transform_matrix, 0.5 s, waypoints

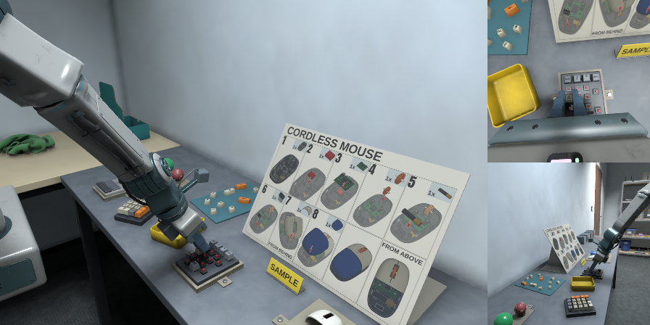R 460 -222 46, 46 1 -89, 4 -100 1, 14. Camera 138 -791 505, 57 73 -38, 79 -62 -1
matrix: 0.885 0.035 0.464 0.460 0.033 -0.999 0.012 -0.222 0.464 0.005 -0.886 0.046; gripper: 0.014

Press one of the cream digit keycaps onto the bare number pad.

matrix: 0.891 0.033 0.453 0.460 0.029 -0.999 0.015 -0.222 0.453 0.000 -0.892 0.045; gripper: 0.009
